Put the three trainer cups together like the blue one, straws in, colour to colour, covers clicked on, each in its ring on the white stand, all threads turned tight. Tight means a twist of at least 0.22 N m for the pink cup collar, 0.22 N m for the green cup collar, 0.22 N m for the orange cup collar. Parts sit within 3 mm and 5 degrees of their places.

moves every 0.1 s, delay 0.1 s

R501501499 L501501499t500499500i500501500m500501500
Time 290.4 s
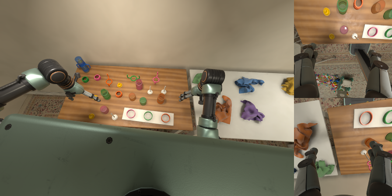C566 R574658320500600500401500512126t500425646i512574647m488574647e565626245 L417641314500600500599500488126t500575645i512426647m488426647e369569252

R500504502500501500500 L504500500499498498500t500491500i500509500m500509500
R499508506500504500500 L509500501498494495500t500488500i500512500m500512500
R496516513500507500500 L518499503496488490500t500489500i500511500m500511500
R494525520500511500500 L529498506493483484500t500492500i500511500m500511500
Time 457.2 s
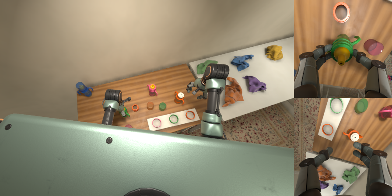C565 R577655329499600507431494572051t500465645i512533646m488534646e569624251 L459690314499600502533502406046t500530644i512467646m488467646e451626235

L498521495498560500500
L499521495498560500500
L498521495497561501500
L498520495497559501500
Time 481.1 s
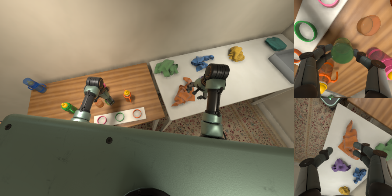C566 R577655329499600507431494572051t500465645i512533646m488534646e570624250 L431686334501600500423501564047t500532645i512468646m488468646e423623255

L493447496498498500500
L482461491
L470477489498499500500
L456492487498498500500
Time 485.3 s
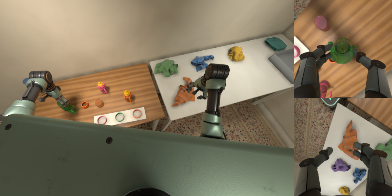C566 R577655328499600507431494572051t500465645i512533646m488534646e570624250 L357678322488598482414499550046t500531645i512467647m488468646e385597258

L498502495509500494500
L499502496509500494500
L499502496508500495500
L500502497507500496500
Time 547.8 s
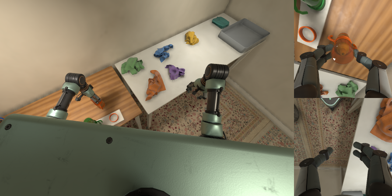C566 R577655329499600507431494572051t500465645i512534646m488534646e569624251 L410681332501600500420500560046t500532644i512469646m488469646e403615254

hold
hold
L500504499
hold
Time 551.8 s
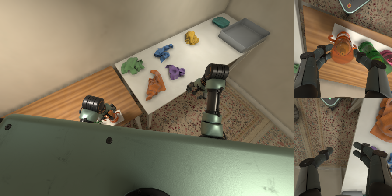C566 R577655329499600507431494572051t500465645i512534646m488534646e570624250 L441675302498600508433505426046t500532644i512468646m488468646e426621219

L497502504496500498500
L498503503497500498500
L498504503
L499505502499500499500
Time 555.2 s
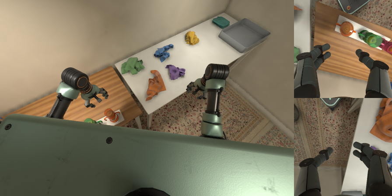C566 R577655329499600507431494572051t500465645i512534646m488534646e570624250 L434649314501600503433503426064t500542646i512460647m488460647e401613243

L500501499
hold
hold
hold
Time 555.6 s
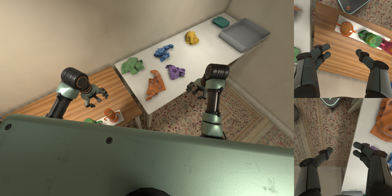C566 R577655329499600507431494572051t500465645i512534646m488534646e570624250 L433649314501600503433503426064t500542646i512460647m488460647e401613243

hold
hold
hold
hold
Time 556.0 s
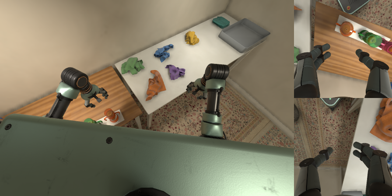C566 R577655329499600507431494572051t500465645i512534646m488534646e570624250 L433649314501600503433503426064t500542646i512460647m488460647e401613243

done
